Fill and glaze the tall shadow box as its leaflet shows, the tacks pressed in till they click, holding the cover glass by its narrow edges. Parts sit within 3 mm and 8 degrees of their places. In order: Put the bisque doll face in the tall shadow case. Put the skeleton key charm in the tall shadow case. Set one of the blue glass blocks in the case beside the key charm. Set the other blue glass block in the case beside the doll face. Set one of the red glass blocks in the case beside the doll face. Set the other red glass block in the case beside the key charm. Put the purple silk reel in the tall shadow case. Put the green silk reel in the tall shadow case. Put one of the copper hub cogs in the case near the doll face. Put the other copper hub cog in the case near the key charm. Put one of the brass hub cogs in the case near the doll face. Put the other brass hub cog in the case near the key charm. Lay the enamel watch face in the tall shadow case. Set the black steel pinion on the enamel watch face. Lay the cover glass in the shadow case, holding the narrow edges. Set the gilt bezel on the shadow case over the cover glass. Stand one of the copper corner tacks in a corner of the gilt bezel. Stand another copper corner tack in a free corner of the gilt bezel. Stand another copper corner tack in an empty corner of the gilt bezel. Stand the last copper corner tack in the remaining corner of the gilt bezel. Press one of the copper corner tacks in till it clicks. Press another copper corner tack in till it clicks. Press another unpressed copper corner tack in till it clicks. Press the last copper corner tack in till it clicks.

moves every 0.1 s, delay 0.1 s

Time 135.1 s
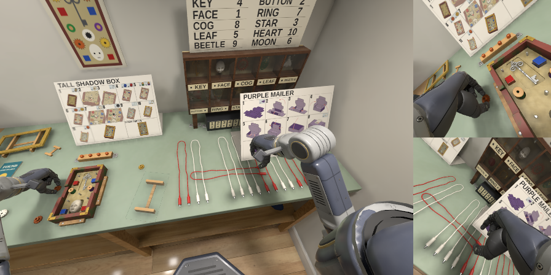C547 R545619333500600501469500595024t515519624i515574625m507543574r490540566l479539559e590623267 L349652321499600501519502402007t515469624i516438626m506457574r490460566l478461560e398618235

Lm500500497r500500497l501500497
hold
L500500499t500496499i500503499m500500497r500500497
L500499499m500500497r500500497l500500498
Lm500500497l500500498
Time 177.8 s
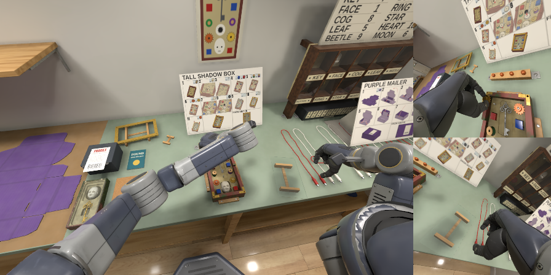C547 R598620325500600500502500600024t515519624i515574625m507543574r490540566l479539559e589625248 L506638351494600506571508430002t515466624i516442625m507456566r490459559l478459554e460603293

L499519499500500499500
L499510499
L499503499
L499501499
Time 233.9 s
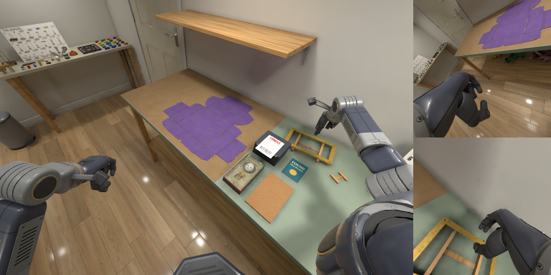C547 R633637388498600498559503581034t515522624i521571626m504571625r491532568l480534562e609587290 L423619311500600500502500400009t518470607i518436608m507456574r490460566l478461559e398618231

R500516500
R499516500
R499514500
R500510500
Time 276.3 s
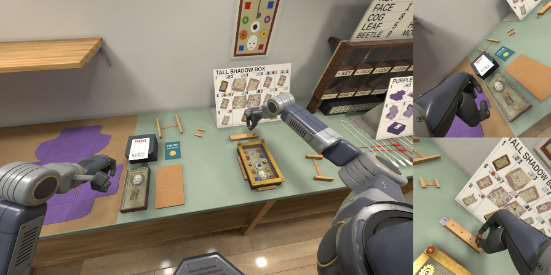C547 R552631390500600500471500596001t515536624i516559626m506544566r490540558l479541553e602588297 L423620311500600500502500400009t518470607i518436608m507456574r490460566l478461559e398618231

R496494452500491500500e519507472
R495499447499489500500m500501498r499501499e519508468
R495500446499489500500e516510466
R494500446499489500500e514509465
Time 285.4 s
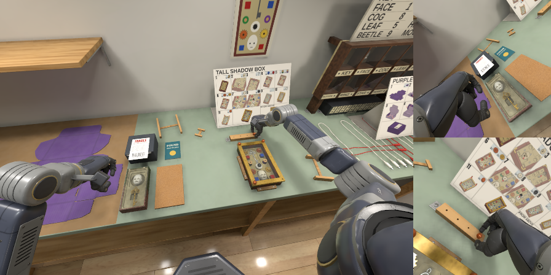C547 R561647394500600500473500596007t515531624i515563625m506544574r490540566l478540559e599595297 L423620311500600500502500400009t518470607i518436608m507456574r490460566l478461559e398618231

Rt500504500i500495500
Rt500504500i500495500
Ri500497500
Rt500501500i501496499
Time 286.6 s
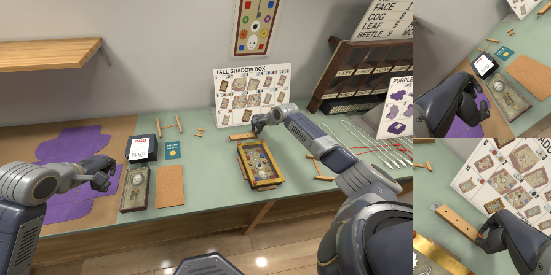C547 R561644393500600500473500596001t515536624i516559626m506544569r490540560l479540554e600593297 L423620311500600500502500400009t518470607i518436608m507456574r490460566l478461559e398618231

R500472499e504486505
R501469496m500500497r500501497l500500498e506488501
R502469490500498500500e509489496
R504477477500495500500m500500497l500501498e514495486
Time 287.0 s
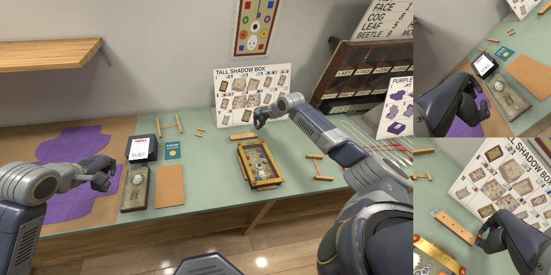C547 R562631391500600500472500596001t515536624i516559626m506544566r490541557l479541552e604588296 L423620311500600500502500400009t518470607i518436608m507456574r490460566l478461559e398618231

R507489460500492500500e520504471
R510498450500490501500m500501498r499501499e521510461
R510499448500489501500e519511457
R509500448499489500500e515510458
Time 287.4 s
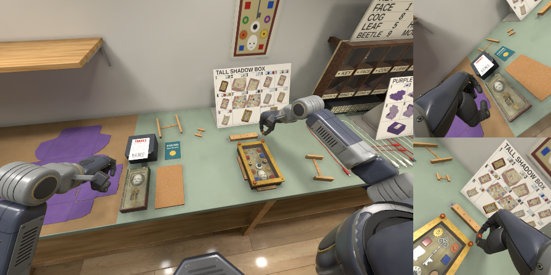C547 R565628372500600501459499591001t515536624i516559626m506545563r490542556l478542551e613591280 L423620311500600500502500400009t518470607i518436608m507456574r490460566l478461559e398618231

R509500448499489500500r500502499e512509457
R509500448499489500500e509509455
R510500448499489500500e506508454
R510499449500489500500e502507454
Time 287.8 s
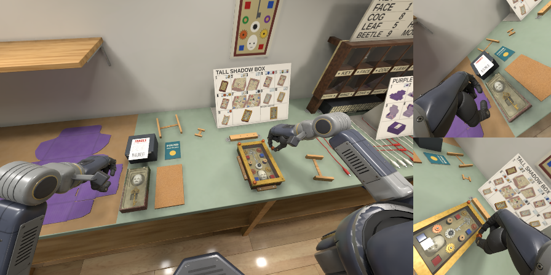C547 R570628349500600500444500583001t515536624i516559626m506545563r490543555l478542551e617595260 L423619312500600500502500400009t518470607i518436608m507456574r490460566l478461559e398618231

R509499451499489500500e499506456
R508501456499491501500e497504461
R506502463499492501500
R505506474499494500500
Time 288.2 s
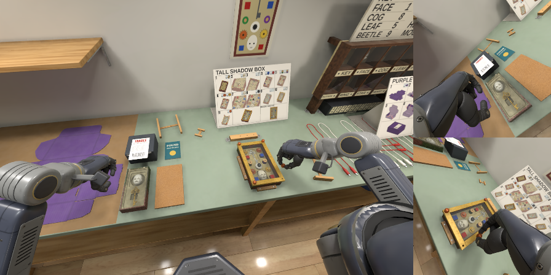C547 R574628330500600500433500574001t515536624i516559626m506545563r490543555l478542551e616597242 L423619312500600500502500400009t518470607i518436608m507456574r490460566l478461559e398618232

R502512486500497500500e484522489
R501514495500499500500e471541499
R500511498e475533504
R500507499e486517503
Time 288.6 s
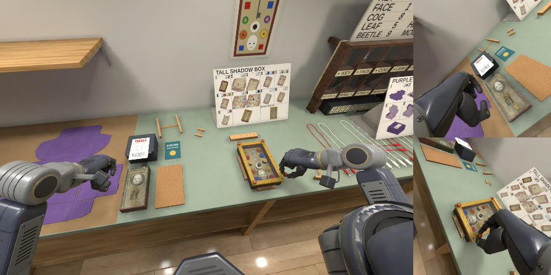C547 R574634326500600500431500572001t515536624i516559626m506545563r490543555l478542551e606610239 L423620312500600500502500400009t518470607i518436608m507456574r490460566l478461559e398618232

R501503499e491510503
R500501499e494507503
hold
hold
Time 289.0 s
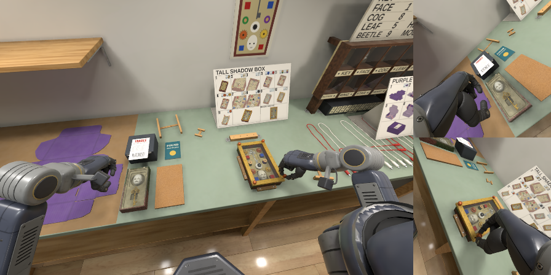C547 R575635327500600500431500572001t515536624i516559626m506545563r490543555l478542551e603613240 L423620312500600500502500400009t518470607i518436608m507456574r490460566l478461559e398618232

hold
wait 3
R500499499500500501500
R501500499501500502500
R501501500501500503500e492508501
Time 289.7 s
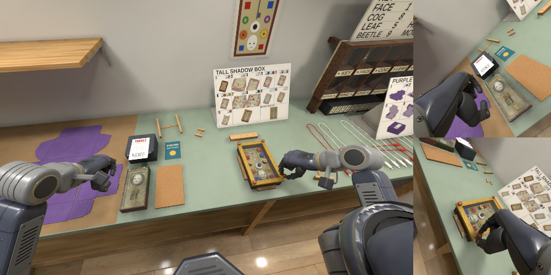C547 R575635327499600500431499572001t515536624i516559626m506545563r490543555l478542551e603613239 L423620312500600500502500400009t518470607i518436608m507456574r490460566l478461559e398618232

R500503500e488512503
R500506499e487512503
R500506499e488510502
R500506499e490508502
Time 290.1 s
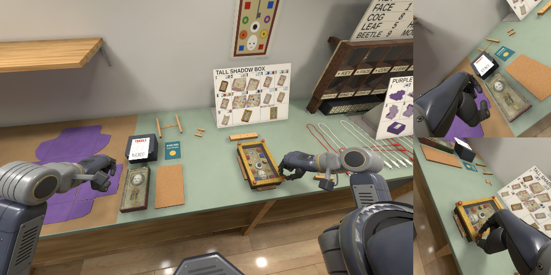C547 R575638327497600500431497572001t515536624i516559626m506545563r490543555l478542551e598618240 L423620312500600500502500400009t518470607i518436608m507456574r490460566l478461559e398618232

R500504499e493506501
R500503499e495505501
hold
hold
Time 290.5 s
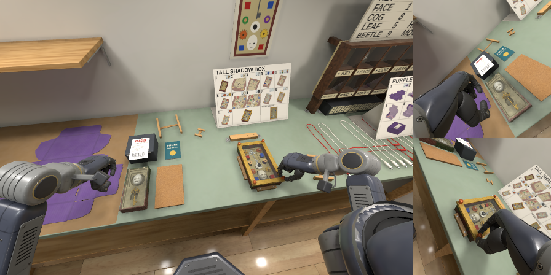C547 R575639327497600500431497572001t515536624i516559626m506545563r490543555l478542551e595621240 L423620312500600500502500400009t518470607i518436608m507456574r490460566l478461559e398618232

hold
Rt501506498i501492497
Rt499500500i500499500e496503502
Rt500499500i500502500
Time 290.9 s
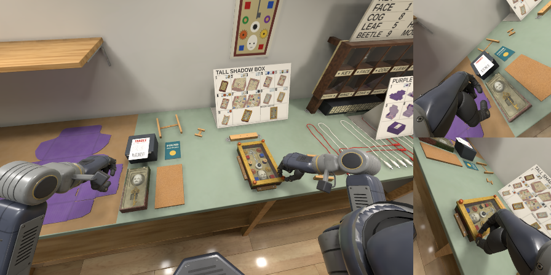C547 R575639327497600500431498572003t515535624i516559626m506545563r490543555l478542551e594621241 L423620312500600500502500400009t518470607i518436608m507456574r490460566l478461559e398618232

Rt500498500i500503500
Rt501497500i500504500
Rt500497500
Rt500498500m500500501r500499501l500500501
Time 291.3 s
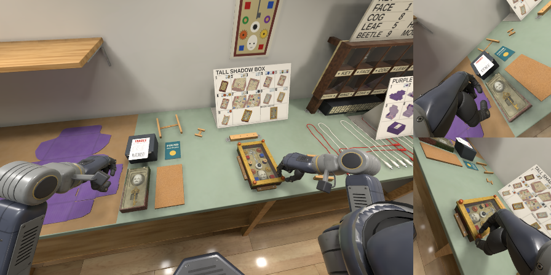C547 R575639327497600500431498572008t515531624i516564626m506545563r490543555l478542551e594621241 L423620312500600500502500400009t518470607i518436608m507456574r490460566l478461559e398618232

Rm500498504r500498504l500498504
Rt500499500m500497505r500497505l500499503
Rm500500505r500498506l501498505
Rm500500503r500499503l500500503
Rm500500502r500500502l500500503
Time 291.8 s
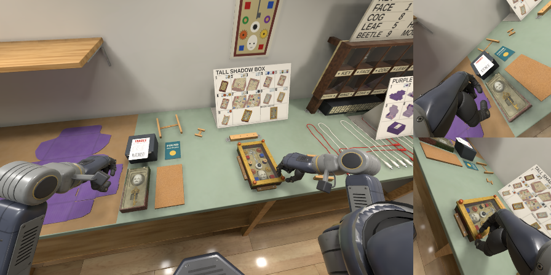C547 R575639327497600500431498572009t515531624i516565626m506543568r490540561l478540555e594621241 L423620312500600500502500400009t518470607i518436608m507456574r490460566l478461559e398618232

Rm500500502r500500502l500500502
R500496499i499499499m500500502e497503504
R500490499m500500502r500500502l501500501e496504508
R500485499m500500502r500500502l501500501e496504511
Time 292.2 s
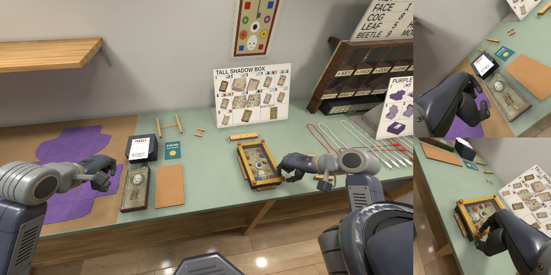C547 R575637327497600500431497572008t515530624i515564625m507543571r490540564l478540558e593622242 L423620312500600500502500400009t518470607i518436608m507456574r490460566l478461559e398618232

R500484499m500500502r500500502e497503512
R500488499m500500502e498502509
Rm500500502l500499501
hold
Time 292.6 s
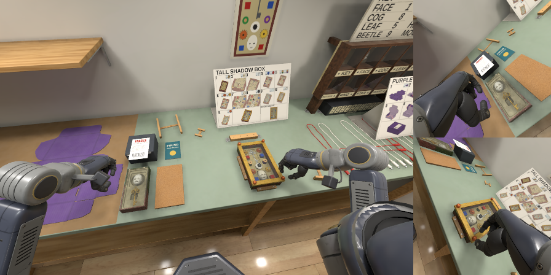C547 R575632327497600501431497572008t515530624i515564625m507543573r490540566l479540559e592623246 L423620312500600500502500400009t518470607i518436608m507456574r490460566l478461559e398618232

hold
Rt504501501i500504501m499500502
Rt527512498i499522501m499502517r500499505l500500501
Rt546531485i501552492m497526544r498509535l500500514
Rt547548469i508568477m496578545r494551554l492522540
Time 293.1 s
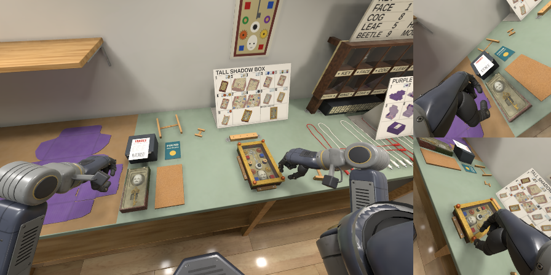C547 R575632327497600500431498572010t540540623i514586626m505545593r490538575l479538562e592623246 L423620312500600500502500400009t518470607i518436608m507456574r490460566l478461559e398618232

Rt523557457i509553476m496607511r493595533l483564537
Rt495549461i509530479m501585486r494596499l481577515
Rt491527477i506511489r498561477l486564488
Rt493508494i502501499m502508493l495529484
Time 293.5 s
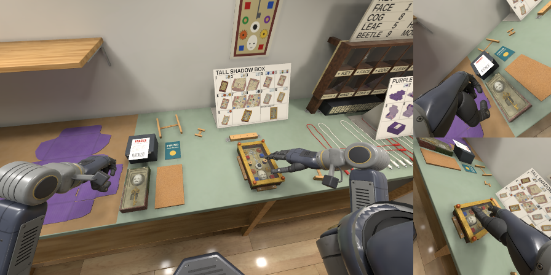C547 R575632327497600500431498572031t564597579i524639602m503648608r483633608l461604599e592623246 L423620312500600500502500400009t518470607i518436608m507456574r490460566l478461559e398618232

Rt500492506i495479518m500481513r500496503l499508493
Rt494478513i491444529m499432519r502456521l503480512
Rt482465512i492419523m501400489r505411505l511438511
Rt469457502i497428508m502418459r507409467l517422482
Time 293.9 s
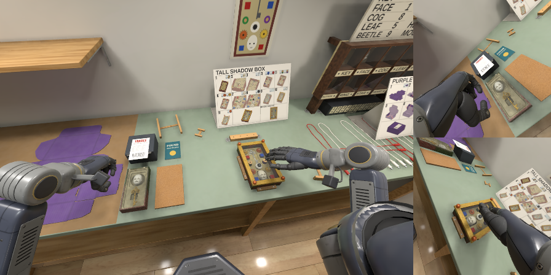C547 R575632327497600500431498572004t556588586i518607623m503608625r484618616l461610596e592623246 L423620312500600500502500400009t518470607i518436608m507456574r490460566l478461559e398618232

Rt470463493m503458451r506440450l515441459
Rt480476493i501484497r503481463l510476464
Rt489488497
Rt496498497i500497499r500500494l501500495
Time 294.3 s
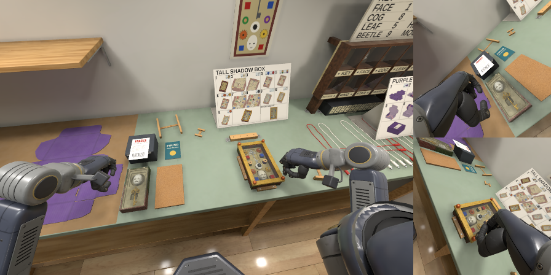C547 R575632327497600500431498572000t525546584i517550625m506544576r490540571l478538564e592623246 L423620312500600500502500400009t518470607i518436608m507456574r490460566l478461559e398618232

R500499499501499502500t499499498r500500495l500501496
R501498499502498504500t499500498e494504501
R502498499504497506500t499499498e489508502
R502499499505495509500t499500498e485510503
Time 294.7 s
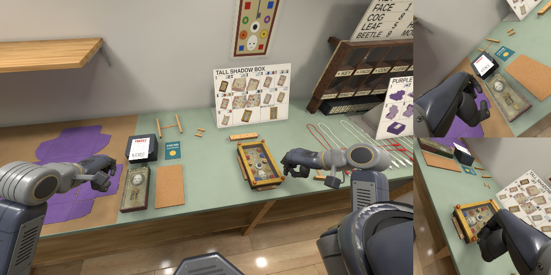C547 R575632327491600504429491570000t522544582i517547624m507544575r490540566l478539560e589625246 L423620312500600500502500400009t518470607i518436608m507456574r490460566l478461559e398618232

R503500498506494511500t499500499e484509504
R503501498507493512500
R503502498507494511500
R503503499505496509500
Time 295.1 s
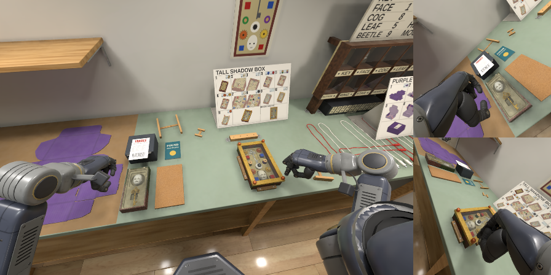C547 R576632327473596512426472561000t521544581i517547624m507544575r490540566l478539560e584628247 L423620312500600500502500400009t518470607i518436608m507456574r490460566l478461559e398618232

R501505499503497506500
R500506499
R500505499
R500503499
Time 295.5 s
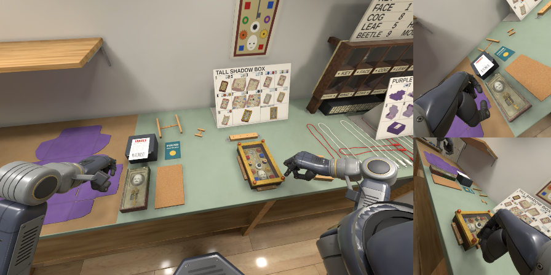C547 R576635327468594513426466559000t521544581i517547624m507544575r490540566l478539560e583629247 L423620312500600500502500400009t518470607i518436608m507456574r490460566l478461559e398618232

hold
hold
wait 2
R500501499
R500503500
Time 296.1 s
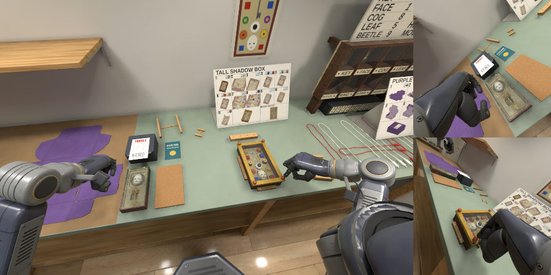C547 R576635327468594513426467559000t521544581i517547624m507544575r490540566l478539560e582629247 L423620312500600500502500400009t518470607i518436608m507456574r490460566l478461559e398618232

R500505500e496502503
R500505500e493503504
R499506499e493503504
R500506499e493503503
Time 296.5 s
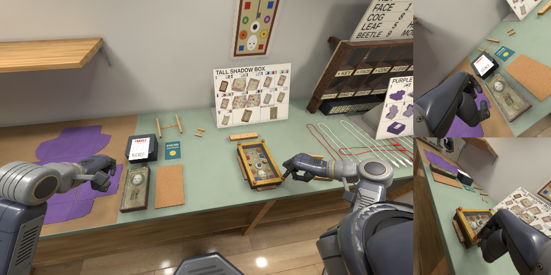C547 R576638327468594513426467559000t521544581i517547624m507544575r490540566l478539560e580630248 L423620312500600500502500400009t518470607i518436608m507456574r490460566l478461559e398618232

R500506499
R500508499499500499500i500501500
R500509499
R500510500i500501500
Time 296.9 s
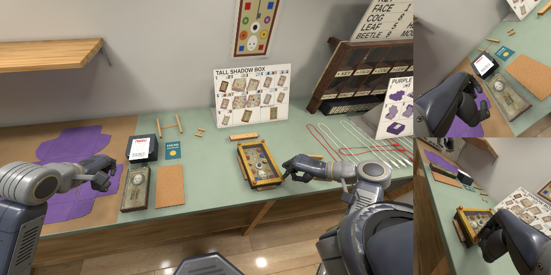C547 R576638327468594514426467559000t521544581i517548624m507544575r490540566l478539560e579631249 L423620312500600500502500400009t518470607i518436608m507456574r490460566l478461559e399618232

Ri500501500
hold
R500509499
hold
R500508499
R500501499
